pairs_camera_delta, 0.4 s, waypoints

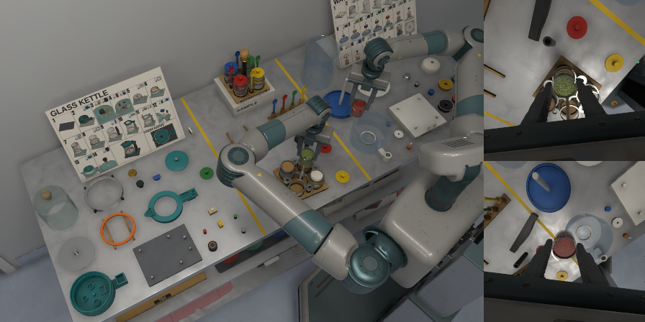R 424 -206 1664, 0 52 86, 94 29 -17, 49. L 234 -25 1652, 1 52 86, 94 29 -18, 49. Base. Camera 2291, 0 -51 -86

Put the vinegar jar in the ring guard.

R: position x=+0 y=+0 z=+0 grip=-9 | L: position x=+0 y=+5 z=+10 grip=-9 | base forward=+0 left=+0 turn_left=+0.0
